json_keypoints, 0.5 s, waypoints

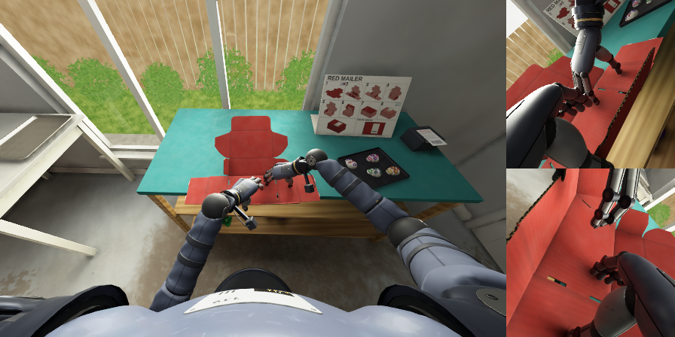R 516 -111 816, 11 -1 -99, 14 99 1, 84, tips 15 -3 124, 20 97 125, 4 96 125, -12 96 122, -28 97 106. L 425 0 865, 20 -15 -97, -79 56 -25, 85, tips 15 4 124, 21 -95 126, 4 -96 125, -12 -96 122, -28 -97 106. Base. Head 0 53. Camera 118 1 1450, 61 0 -79, 0 -100 0
{"right": {"points": [502.3, -110.0, 935.5, 508.4, -162.6, 815.9, 522.9, -59.4, 816.7], "thumb": [15.2, -2.6, 124.2], "index": [20.0, 96.9, 125.1], "middle": [4.1, 96.1, 125.2], "ring": [-12.4, 96.1, 121.6], "little": [-27.9, 96.9, 106.2]}, "left": {"points": [401.1, 18.3, 981.1, 384.1, 29.6, 851.8, 466.3, -29.5, 878.1], "thumb": [15.3, 4.1, 124.4], "index": [20.9, -95.3, 125.7], "middle": [3.9, -95.8, 125.2], "ring": [-12.4, -96.0, 121.6], "little": [-27.6, -96.7, 106.3]}, "base": [0.0, 0.0, 0.000], "head": [0.000, 0.921]}

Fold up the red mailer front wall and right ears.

{"right": {"points": [502.8, -112.3, 913.6, 509.0, -156.2, 793.6, 520.9, -68.0, 795.0], "thumb": [14.1, 9.6, 125.3], "index": [21.2, 95.6, 125.3], "middle": [4.1, 95.6, 125.4], "ring": [-12.4, 95.9, 121.6], "little": [-27.8, 96.9, 106.4]}, "left": {"points": [450.7, -3.2, 975.3, 425.1, -0.2, 849.8, 513.0, -11.8, 863.7], "thumb": [12.6, -0.7, 124.4], "index": [20.9, -95.4, 125.6], "middle": [3.9, -95.4, 125.2], "ring": [-12.4, -95.6, 121.6], "little": [-27.4, -96.3, 106.7]}, "base": [-0.3, 0.1, 0.000]}
